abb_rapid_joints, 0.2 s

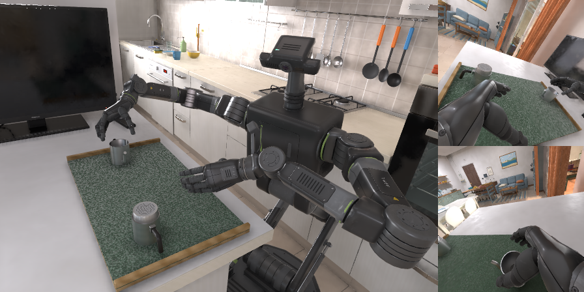R joints 132 103 -106 104 -67 54 -146, 450 -443 123, 25 72 -65, 95 -32 0, 86, tips 15 -3 124, 21 97 125, 4 99 125, -13 97 121, -28 96 106. L joints 94 41 -80 133 -132 43 -58, 397 -70 123, -16 -87 -47, -99 17 2, 96, tips 15 12 123, 21 -106 124, 3 -106 125, -13 -107 122, -28 -103 103. Torso joints 194. Base. Camera 895 447 561, -66 -60 -45, -69 72 6
T_ROB_R: MoveAbsJ [132.3,102.7,-106.2,104.1,-67.3,54.5,-146.0], vmax, fine, tool0;
T_ROB_R: g_MoveTo 86.3;
T_ROB_R: Set_thumb [14.9,-3.0,124.3];
T_ROB_R: Set_index [20.9,97.3,125.2];
T_ROB_R: Set_middle [4.2,99.3,125.2];
T_ROB_R: Set_ring [-12.6,97.5,121.4];
T_ROB_R: Set_little [-27.9,96.3,106.2];
T_ROB_L: MoveAbsJ [94.0,41.4,-80.0,132.5,-132.4,43.0,-57.8], vmax, fine, tool0;
T_ROB_L: g_MoveTo 96.0;
T_ROB_L: Set_thumb [15.3,12.0,122.8];
T_ROB_L: Set_index [21.0,-106.3,124.0];
T_ROB_L: Set_middle [3.4,-106.3,124.8];
T_ROB_L: Set_ring [-12.9,-106.7,122.0];
T_ROB_L: Set_little [-27.5,-103.2,102.8];
Set_torso [193.6];
Set_base [0.0,0.0,0.0];

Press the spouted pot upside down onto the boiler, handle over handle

T_ROB_R: MoveAbsJ [130.6,103.6,-108.3,104.7,-66.7,51.2,-148.2], vmax, fine, tool0;
T_ROB_R: g_MoveTo 81.2;
T_ROB_R: Set_thumb [14.8,-0.8,124.5];
T_ROB_R: Set_index [20.9,95.2,125.0];
T_ROB_R: Set_middle [4.2,96.7,125.2];
T_ROB_R: Set_ring [-12.6,95.3,121.6];
T_ROB_R: Set_little [-27.9,95.6,106.5];
T_ROB_L: Set_thumb [14.9,11.8,122.9];
T_ROB_L: Set_index [21.1,-106.4,124.3];
T_ROB_L: Set_middle [3.5,-106.4,124.8];
T_ROB_L: Set_ring [-13.0,-106.7,122.0];
T_ROB_L: Set_little [-27.8,-104.5,101.9];
Set_base [0.0,-0.1,0.0];
